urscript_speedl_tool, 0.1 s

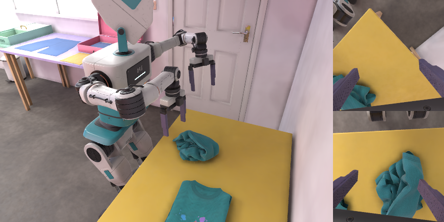R 31 664 902, 6 100 -5, 60 0 80, 128. L 199 612 1209, 11 98 -18, 87 0 49, 128. Base. Camera 811, -1 54 84, 100 1 0

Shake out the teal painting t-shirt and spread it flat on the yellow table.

speedl(in_tool([0.048, 0.095, 0.057, 0.01, 0.13, 0.10]), a=5) # right
rq_move(34) # right
speedl(in_tool([0.000, 0.000, 0.000, 0.00, 0.00, 0.00]), a=5) # left
rq_move(0) # left
set_base([0.000, 0.000, 0.00])
